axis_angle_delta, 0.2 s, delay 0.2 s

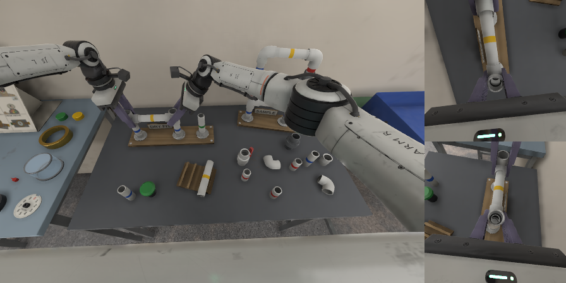R 585 140 114, 0 61 -80, 100 0 0, 33. L 584 293 110, 0 -12 -99, -100 -1 0, 33. Base. Head -2 54. Camera 140 -4 571, 58 -2 -81, -4 -100 0

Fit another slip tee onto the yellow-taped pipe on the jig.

right position: 0.0 0.1 -1.8; rotation: -0.93 0.22 0.30 0.3; gripper: 2.3
left position: 0.0 -0.1 -1.7; rotation: -0.22 0.57 -0.79 0.3; gripper: 2.3
base: 0.0 0.0 0.0
